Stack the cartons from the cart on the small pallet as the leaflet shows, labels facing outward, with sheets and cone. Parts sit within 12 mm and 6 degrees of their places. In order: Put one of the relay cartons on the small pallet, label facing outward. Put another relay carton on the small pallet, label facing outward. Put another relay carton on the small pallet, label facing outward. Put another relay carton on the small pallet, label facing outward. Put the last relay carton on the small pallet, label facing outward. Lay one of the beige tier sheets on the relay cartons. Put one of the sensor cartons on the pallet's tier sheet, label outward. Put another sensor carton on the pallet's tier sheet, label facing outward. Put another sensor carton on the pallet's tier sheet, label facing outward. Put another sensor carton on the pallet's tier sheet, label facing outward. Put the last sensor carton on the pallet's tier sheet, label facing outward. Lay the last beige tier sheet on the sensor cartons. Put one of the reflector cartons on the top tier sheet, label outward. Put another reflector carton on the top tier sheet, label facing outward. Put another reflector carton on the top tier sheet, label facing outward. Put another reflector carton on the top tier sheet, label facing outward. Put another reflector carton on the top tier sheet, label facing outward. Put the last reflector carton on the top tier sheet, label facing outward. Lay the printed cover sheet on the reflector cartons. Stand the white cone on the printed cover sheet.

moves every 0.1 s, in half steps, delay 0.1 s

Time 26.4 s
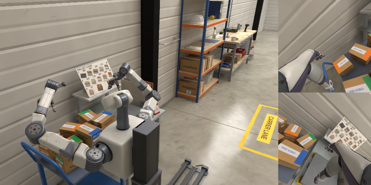C524 R448687676500600500419500558096t515488623i521606624m504606625r487607622l472604602e525697656 L345685592500600500582500442096t515512623i521394624m504394625r487393622l472396602e361676504

hold
R500496500 L500496500
R500486500e500486500 L500486500e500486500
R500472500e500472500 L500472500e500472500
R500458500e500458500 L500458500e500458500
R501448498e497452501 L501448498e502452501
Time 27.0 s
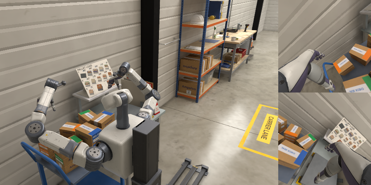C524 R448684676500600500419500558096t515488623i521606624m504606625r487607622l472604602e525695657 L344682592500600500582500442096t515512623i521394624m504394625r487393622l472396602e361673504

R500444500e493450500 L500444500e502450504
R500450500e494454501 L500450500e502452501
R499454502e497456501 L500454500e500454500
R500456500e500456500 L500456500e500454500
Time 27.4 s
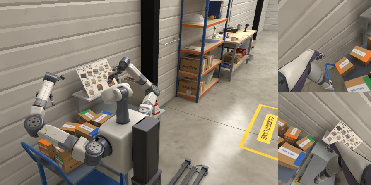C524 R448674676500600500419500558096t515488623i521606624m504606625r487607622l472604602e524685657 L344671592500600500582500442096t515512623i521394624m504394625r487393622l472396602e361663505

R500456500e500456500 L500456500e500456500
R501456498e500456500 L500456500e500456500
R500458500e503456499 L500456500e500456500
R500458500e503456499 L500458500e500458500
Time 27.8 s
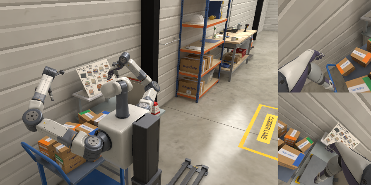C524 R448665676500600500419500558096t515488623i521606624m504606625r487607622l472604602e524676657 L344662592500600500582500442096t515512623i521394624m504394625r487393622l472396602e361654505

R500460500e503458499 L500460500e500458500
R500460500e500460500 L500462500e500460500
R500460500e500462500 L500462500e500460500
R500460500e500460500 L500462500e500462500
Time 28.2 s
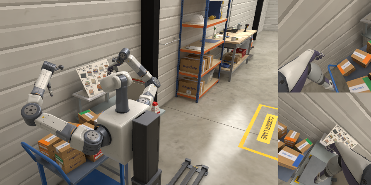C524 R448657676500600500419500558096t515488623i521606624m504606625r487607622l472604602e524668657 L345654592500600500582500442096t515512623i521394624m504394625r487393622l472396602e361646505

R500468500e506464499 L500468500e498466499
R500482500e510472499 L500480500e495474497
hold
hold
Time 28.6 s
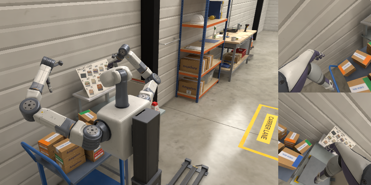C524 R448651676500600500418500558096t515488623i521606624m504606625r487607622l472604602e525661657 L345648592500600500582500442096t515512623i521394624m504394625r487393622l472396602e361639504

hold
hold
hold
hold
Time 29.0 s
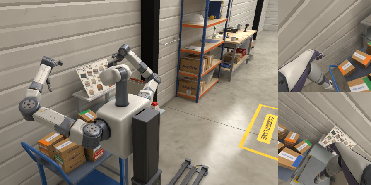C524 R448651676500600500419500558096t515488623i521606624m504606625r487607622l472604602e525661656 L344648592500600500582500442096t515512623i521394624m504394625r487393622l472396602e361639504

B500497499
B500491498
B500483496
B500475494
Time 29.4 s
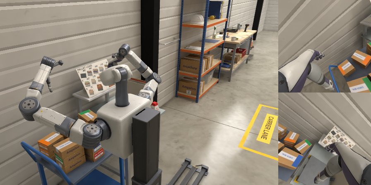C524 R449650677500600500419500558096t515488623i521606624m504606625r487607622l472604602e527661657 L345648593500600500582500442096t515512623i521394624m504394625r487393622l472396602e362639506

B500468492
B500462491
B501456490
B501450488
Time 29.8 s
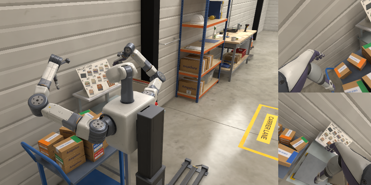C524 R459651688500600500420500560096t515488623i521606624m504606625r487607622l472604602e537661667 L354648606500600500580500440096t515512623i521394624m504394625r487393622l472396602e368639518

B501445487
B502440486
B504436485
B504432484
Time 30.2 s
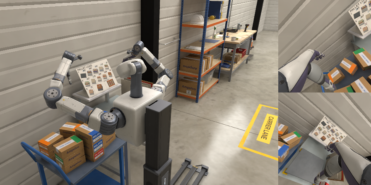C524 R478651707500600500422500563096t515488623i521606624m504606625r487607622l472604602e554661683 L370648629500600500578500438096t515512623i521394624m504394625r487393622l472396602e381639541

B504429483
B506428482
B508425482
B508425482
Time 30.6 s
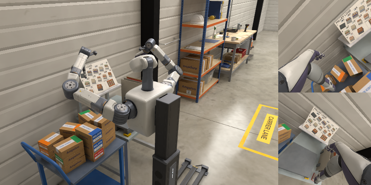C524 R503651732500600500425500566096t515488623i521606624m504606625r487607622l472604602e578661704 L391648659500600500575500434096t515512623i521394624m504394625r487393622l472396602e398639571

B509424482
R502500501 B510425482
B511426482
B511428483
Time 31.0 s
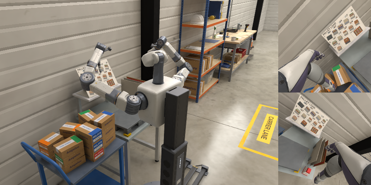C524 R530651759500600500429500570096t515488623i521606624m504606625r487607622l472604602e603661727 L414648692500600500571500430096t515512623i521394624m504394625r487393622l472396602e416639603

B512430483
B512434484
B512439485
B512443486
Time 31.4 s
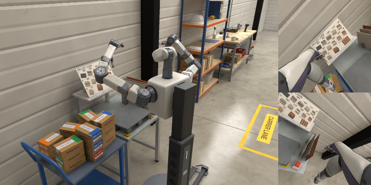C524 R555651783500600500432500574096t515488623i521606624m504606625r487607622l472604602e626661748 L436648722500600500568500427096t515512623i521394624m504394625r487393622l472396602e434639633

B512447487
B511454489
B510459490
B508466491
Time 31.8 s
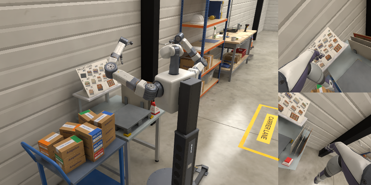C524 R574651802500600500435500576096t515488623i521606624m504606625r487607622l472604602e644661764 L453648745500600500565500424096t515512623i521394624m504394625r487393622l472396602e447639656

B507472493
B506479495
B504485497
B502492498
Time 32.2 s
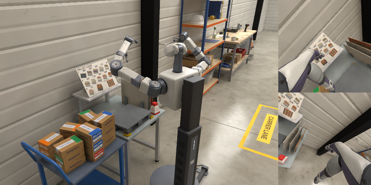C524 R585651812500600500437500577096t515488623i521606624m504606625r487607622l472604602e654661772 L463648758500600500564500423096t515512623i521394624m504394625r487393622l472396602e455639669

hold
hold
hold
hold
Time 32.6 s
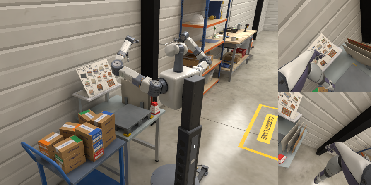C524 R587651814500600500437500578096t515488623i521606624m504606625r487607622l472604602e656661774 L464648760500600500563500423096t515512623i521394624m504394625r487393622l472396602e456639671

hold
hold
Lt500501499i500498499
Lt500508497i500491496m500495498r500498499
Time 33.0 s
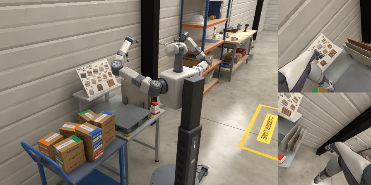C524 R587651814500600500437500578096t515488623i521606624m504606625r487607622l472604602e656661774 L464648760500600500563500423096t515512623i521394624m504394625r487393622l472396602e456639671

Lt499515492i500484491m500490494r500492495l499495497
Lt501520487i500478485m500481487r500485490l499489492
Lt502518486m500481486r500483488l498482484
Lt499510491i500489489l499486487
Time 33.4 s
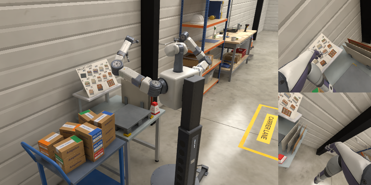C524 R586651813500600500437500578096t515488623i521606624m504606625r487607622l472604602e656661774 L464648760500600500563500423096t515526616i521381618m504384619r487386617l471391599e456639671

Lt499504495m500493494r500492494
Lr500494495l499496495
Lt500499500i500502501m500501501r500498498l500499499
L495508490500498500500t500496504i500506505m500505504r500505504l501504505
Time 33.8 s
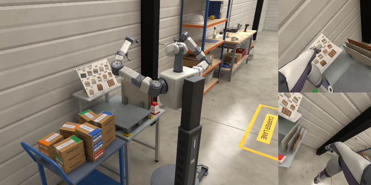C524 R587651814500600500437500578096t515488623i521606624m504606625r487607622l472604602e656661774 L464648760500600500563500423096t515536607i521370607m504370609r487372607l470377586e456639671

L489520472500496500500r500505504
L478538449500494500500t500496504i500505504m500505504r500504504l501504504
L466554425499492502500t500496503i500504503m500504504r500503502
L459566409497488501500r500502502
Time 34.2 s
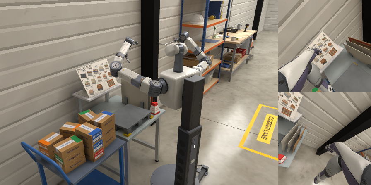C524 R587651814500600500437500578096t515488623i521606624m504606625r487607622l472604602e656661774 L462652755500600500565500424096t515532610i521376612m504375613r487376610l471381591e453642666

L457570401497488501500t500497502i500499500m500501500
L460572400497488501500t500496502i500503501m500502500e463542400
L459574399496488502500t500499501i500501500m500501500e471538395
L460574400494488501500t500498501i500503501m500502501
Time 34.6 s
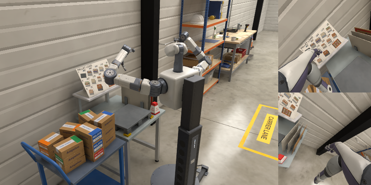C524 R586651814500600500437500578096t515488623i521606624m504606625r487607622l472604602e656661774 L454665736499600499571500429096t515528613i521378614m504378615r487378612l471382591e444651648

L459574399494488501500t500492504i500505503m500503502
L457574398494488501500t500486507i500509504m500505502
L456572400496488502500t500503499i500498500m500498500
L459572399496488502500i500494498m500497499
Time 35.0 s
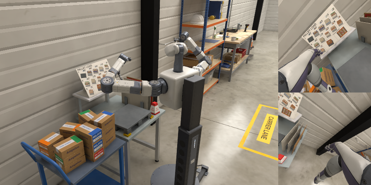C524 R586651814500600500437500578096t515488623i521606624m504606625r487607622l472604602e656661774 L446680716497600496576500436096t515521617i521384617m504381617r487378612l471382591e441659627

L459572399494490501500i500493497
L460572400494490501500
L457574401494490501500t500501499
L459574399496490502500
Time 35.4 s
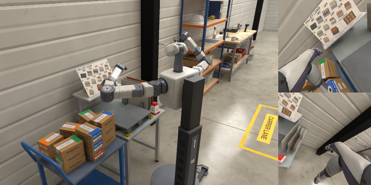C524 R587651814500600500437500578096t515488623i521606624m504606625r487607622l472604602e656661774 L437694696496600493581499442096t515528614i521379614m504378616r487378612l471382591e444665605

L460574398496490502500
L463570395497492501500
L466568395497494501500
L466566395497494501500
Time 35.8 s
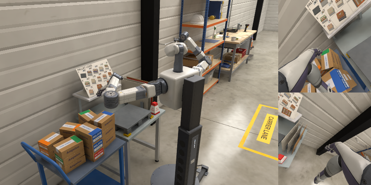C524 R586651813500600500437500578096t515488623i521606624m504606625r487607622l472604602e656661774 L429709676496599490585498447096t515528614i521379614m504378616r487378612l471382591e454666584

L472566401
L478560421499498502500e551488444
L485556444499498502500
L493538472
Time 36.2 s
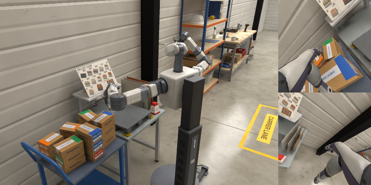C524 R587651813500600500437500578096t515488623i521606624m504606625r487607622l472604602e656661774 L424722657496599489586498449096t515528614i521379614m504378616r487378612l471382591e466662569

L497520489
hold
hold
L500500500
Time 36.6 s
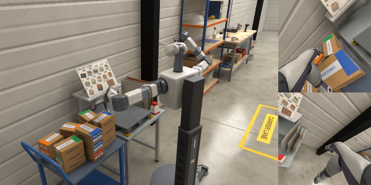C524 R586651814500600500437500578096t515488623i521606624m504606625r487607622l472604602e656661774 L423727653495599489586498450096t515528614i521379614m504378616r487378612l471382591e468662567

L500506500
L500524500
L500542500
L500552500
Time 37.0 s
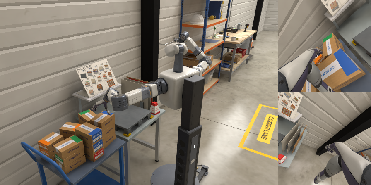C524 R587651814500600500437500578096t515488623i521606624m504606625r487607622l472604602e656661774 L423729653495599489586499450096t515528614i521379614m504378616r487378612l471382591e468662567

L500552500
L500548500
L500540500
L500526500500498500500
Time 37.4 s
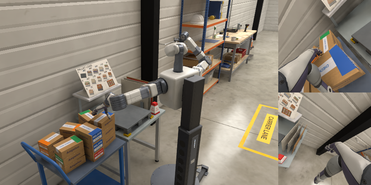C524 R586651814500600500437500578096t515488623i521606624m504606625r487607622l472604602e656661774 L423739653495599489586498450096t515528614i521379614m504378616r487378612l471382591e465663569

hold
hold
Lt500496503i500505504m500505504r500505504l501503503
Lt500495503
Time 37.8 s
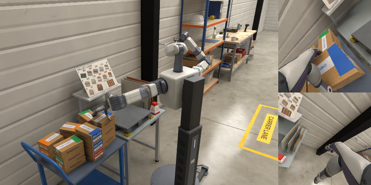C524 R586651814500600500437500578096t515488623i521606624m504606625r487607622l472604602e656661774 L423742653495599489587498450096t515528614i521379614m504378616r487378612l471382591e464663570

Li500506504m500505504r500506504
Lt500501500i500507504m500506503r500506504l500504503
L500500500t500503498i500507504m500506503r500506504l500504503
Li500501500m500506503r500506503l500504504
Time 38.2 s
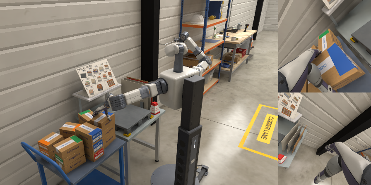C524 R587651814500600500437500578096t515488623i521606624m504606625r487607622l472604602e656661774 L423741653495599489587499450096t515525616i521385619m504386621r488385617l472386595e464663570

Lm500505503r500507503l500506505
Lm500504502r500506502
Lm500505502
Lt500493503i500503502m500502500r500501500l500503502
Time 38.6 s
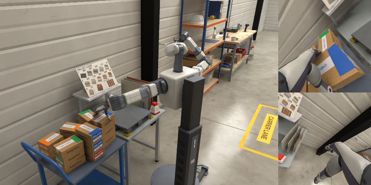C524 R586651814500600500437500578096t515488623i521606624m504606625r487607622l472604602e656661774 L423741653495599489587499450096t515528614i521385619m504390624r488391620l472393600e464663570

Lt500482508i500510504m500505501r500502501
Lt501470510i500517505m500509501r500504501
Lt502471508i500517505m500511501r500505502
Lt502471506i500518505m500515502r500507502l500502501
Lr500508502
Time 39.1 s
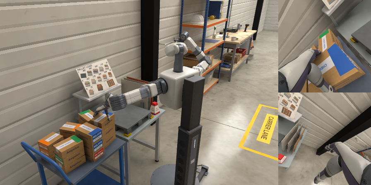C524 R587651814500600500437500578096t515488623i521606624m504606625r487607622l472604602e656661774 L423741653495599489587498450096t514518619i521389620m504391624r488391620l472395602e464663570

Lt501474505i499519505m500516502
Li499519506r500509502
hold
L499500502
L499494502t501476505r500508502
L499482502
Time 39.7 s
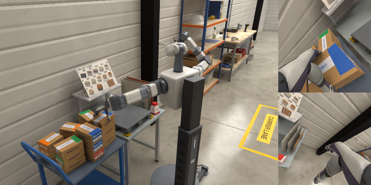C524 R587651813500600500437500578096t515488623i521606624m504606625r487607622l472604602e656661774 L423741653496599489586498450096t515517620i521387620m504391624r487391620l472396602e465663570

L500464504
L507454516
L519456530t495477504r501508502
L533456553t493477503m501517502
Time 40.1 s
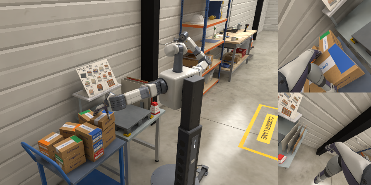C524 R586651814500600500437500578096t515488623i521606624m504606625r487607622l472604602e656661774 L423737654496599489587498450096t520517621i520388620m504391624r487391620l472397603e465663569

L543458576
L552462598t491478503i501520505
L560470612
L565478624t490480503r502510503
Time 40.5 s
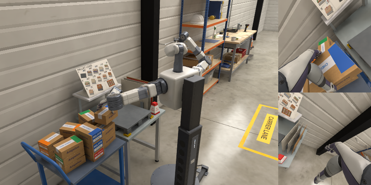C524 R586651813500600500437500578096t515488623i521606624m504606625r487607622l472604602e656661774 L430730667495599489587498451096t519516621i520387620m504390624r487390620l472397603e458666578

L562486628e432530641
L555498628500502500500
L548508628500504500500t491480502r501512503
L543520629500504500500
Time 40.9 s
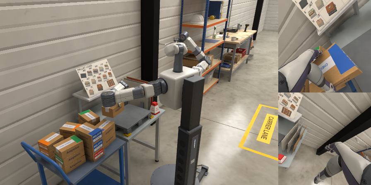C524 R586651814500600500437500578096t515488623i521606624m504606625r487607622l472604602e656661774 L442729692495599489587498450096t516517621i521389620m505390624r488390620l472397603e445673604

L539528632500506500500
L535534630500506500500e501530639
L535536627e513530635
L535536627502504501500t493481502m500519502r500513503e521524626
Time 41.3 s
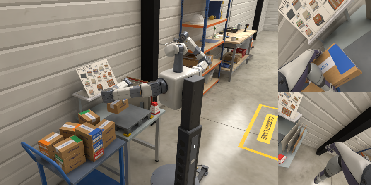C524 R586651814500600500437500578096t515488623i521606624m504606625r487607622l472604602e656661774 L450736718496599488585497447096t515516621i521389620m505390624r488390620l472397603e442680633

L536538625502506501500e532528623
L536542625e542528619
L536544625502504501500t494481503e553528617
L534542620502504501500e558524608
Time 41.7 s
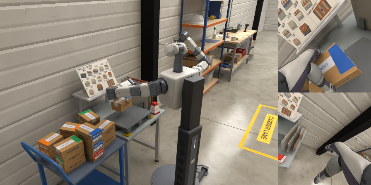C524 R586651814500600500437500578096t515488623i521606624m504606625r487607622l472604602e656661774 L456745742495599488584497445096t516516621i521389620m504390624r488390620l472397603e448686657

L531536610502504501500e561520596
L525528588502504501500e555516578
L519520568e547514557
L510510541t494481503i500520505m501520502r501514503e530506535
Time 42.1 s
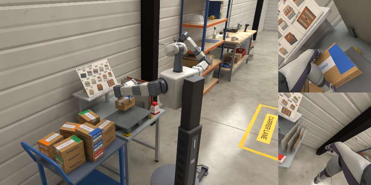C524 R586651814500600500437500578096t515488623i521606624m504606625r487607622l472604602e656661774 L463754765495599488582497443096t516517621i521389620m504390624r488390620l472397603e460690677

L504500517e512500515
Le499496502
hold
hold
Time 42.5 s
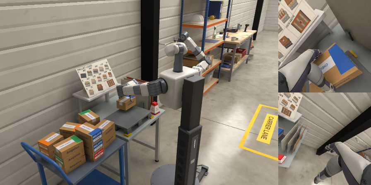C524 R586651814500600500437500578096t515488623i521606624m504606625r487607622l472604602e656661774 L464756770495599488582497443096t516517621i522389621m505391624r488391620l472397603e464692682

hold
L500492500
hold
L499490497t495480503m500519502
hold
